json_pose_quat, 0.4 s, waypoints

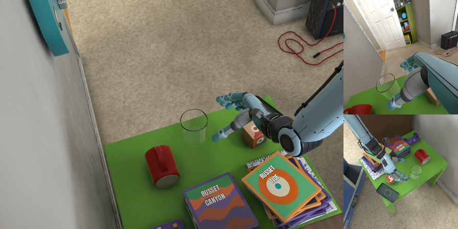R 181 -721 565, 23 -76 -61, -96 -29 -1, 110, tips 18 -8 148, 25 119 149, 5 120 149, -15 120 145, -33 120 124. Camera 780 -484 1448, -50 -33 -80, -46 88 -8
{"arm": {"position": [0.181, -0.721, 0.565], "rotation": [0.259, 0.720, -0.537, 0.356], "gripper": 0.110, "thumb": [0.018, -0.008, 0.148], "index": [0.025, 0.119, 0.149], "middle": [0.005, 0.120, 0.149], "ring": [-0.015, 0.120, 0.145], "little": [-0.033, 0.120, 0.124]}}

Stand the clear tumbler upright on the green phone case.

{"arm": {"position": [0.201, -0.790, 0.504], "rotation": [0.251, 0.728, -0.541, 0.337]}}
